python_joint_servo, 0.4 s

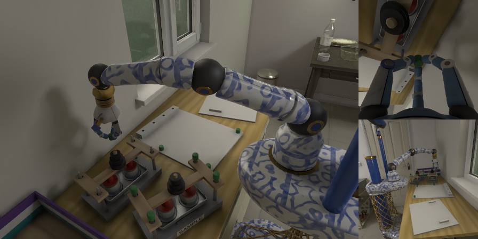R joints -34 58 -34 47 25 73 21, 676 215 204, 15 -3 -99, 97 -18 15, 17, tips 0 -16 146, 15 9 146, -15 8 146. Torso joints 592. Base. Camera 102 684 744, 41 -71 -58, -88 -47 -5
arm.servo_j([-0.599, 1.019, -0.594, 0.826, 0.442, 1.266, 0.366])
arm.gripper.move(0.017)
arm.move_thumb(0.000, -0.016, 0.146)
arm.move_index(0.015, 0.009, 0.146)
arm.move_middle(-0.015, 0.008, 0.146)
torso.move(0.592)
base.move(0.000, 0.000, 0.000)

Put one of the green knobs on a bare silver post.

arm.servo_j([-0.598, 1.021, -0.594, 0.822, 0.442, 1.267, 0.367])
arm.gripper.move(0.002)
arm.move_thumb(0.000, -0.008, 0.142)
arm.move_index(0.005, 0.004, 0.142)
arm.move_middle(-0.004, 0.003, 0.140)
base.move(-0.001, 0.065, 0.002)
